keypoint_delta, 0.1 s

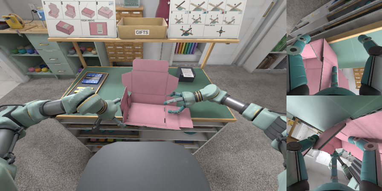R 149 494 408, -91 42 4, -3 1 -100, 85, tips 0 -53 146, 40 26 147, -45 26 146. L -141 482 323, 21 90 38, -97 24 -3, 133, tips 0 75 146, 65 -37 147, -65 -36 146. Base. Head 0 46. Camera 546, 0 72 69, 100 0 0

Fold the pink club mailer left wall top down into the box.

R496522510482491504515501445t500504500i556499484m500500500 L507496515501501490492505500t500500500i500500500m500498500 B500500500
